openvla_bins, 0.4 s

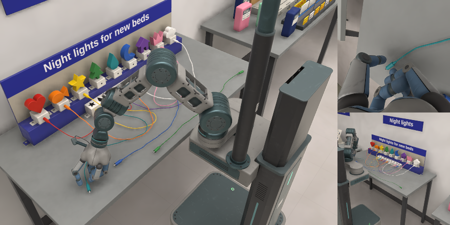R -293 257 1251, -26 90 35, 85 4 52, 18, tips 0 -39 157, -16 0 127, 0 -2 144, 22 0 96. Base. Camera 1056, 0 -74 -67

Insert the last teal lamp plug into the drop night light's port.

130 138 138 115 118 134 5 128 128 128 128 128 128 128 128 128 128 128 128 128 128 128
